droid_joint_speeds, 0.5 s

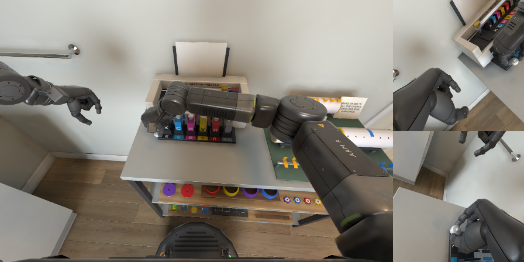R joints 78 6 -87 84 67 -54 16, 453 157 87, 1 0 -100, 43 90 0, 7, tips 15 30 124, 15 62 125, 7 44 67, -10 40 60, -21 40 54. L joints 44 75 -31 117 73 -72 20, 442 342 191, 0 -1 -100, -96 27 -1, 21, tips 15 -22 124, 15 -72 126, 7 -44 74, -10 -40 66, -21 -39 59. Torso joints 320. Base. Head 0 50. Camera 80 3 565, 62 0 -78, 0 -100 0

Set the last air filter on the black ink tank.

[0.07, -0.04, 0.15, -0.47, 0.26, -0.05, -0.40, 1.00, 0.000, 0.000, 0.000, 0.000, 0.000, 0.000, 0.000, 0.002, -0.006, -0.002, 0.003, -0.006, -0.001, 0.001, -0.002, 0.00, 0.00, 0.00, 0.00, 0.00, 0.00, 0.00, 0.79, 0.000, 0.000, 0.000, 0.000, 0.000, 0.000, 0.000, 0.000, 0.000, 0.000, 0.000, 0.000, 0.000, 0.000, 0.000, 0.000, 0.000, 0.000, 0.000, 0.00, 0.00]
